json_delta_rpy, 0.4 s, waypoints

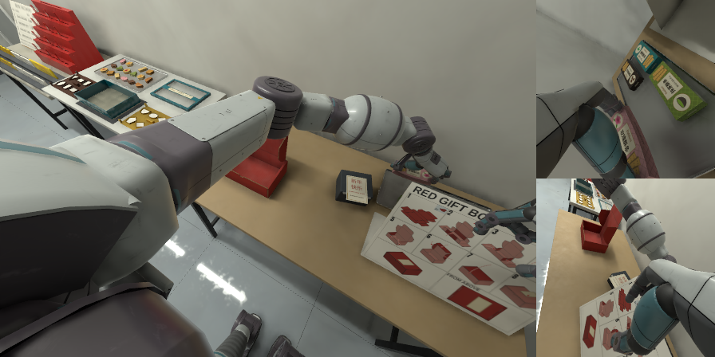R 463 -287 335, 0 1 -100, 57 82 1, 39, tips 21 17 153, 22 99 155, 8 54 93. L 832 -206 96, 43 5 -90, -8 100 1, 119, tips 22 21 148, 29 -129 154, 6 -129 154. Base. Camera 133 37 721, 49 30 -82, 52 -85 0

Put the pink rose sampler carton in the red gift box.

{"right": {"position": {"x": 0.1, "y": 1.2, "z": -0.2}, "rotation": {"roll": -0.2, "pitch": 0.2, "yaw": 0.3}, "thumb": {"thumb_x": -0.1, "thumb_y": -0.2, "thumb_z": 0.0}, "index": {"index_x": -0.1, "index_y": -0.4, "index_z": 0.0}, "middle": {"middle_x": 0.3, "middle_y": 0.3, "middle_z": 0.3}}, "left": {"position": {"x": -28.1, "y": 96.9, "z": 32.5}, "rotation": {"roll": 0.0, "pitch": 0.5, "yaw": 0.0}, "grip": 0.97, "thumb": {"thumb_x": -0.6, "thumb_y": -3.2, "thumb_z": 1.2}, "index": {"index_x": 0.0, "index_y": 4.9, "index_z": 1.5}, "middle": {"middle_x": -0.1, "middle_y": 2.7, "middle_z": 0.3}}, "base": {"forward": 0.3, "left": -0.3, "turn_left": 0.0}}
